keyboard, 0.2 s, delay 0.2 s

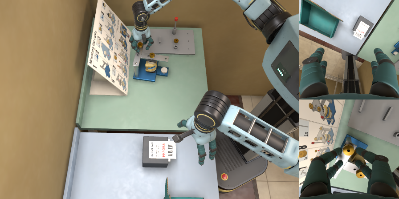R -21 995 831, 0 100 0, 94 0 33, 31, tips 18 -24 131, 19 24 131, -19 24 131, -19 -24 131. L 158 754 260, 0 100 0, -43 0 90, 112, tips 19 66 131, 19 -66 131, -19 -66 131, -19 66 131. Camera 1139, 2 88 47, 100 -2 0

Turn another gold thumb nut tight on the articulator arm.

R> e1 x10 thumb 0 -5 2 index 0 5 2 middle 0 3 3 ring 0 -3 3
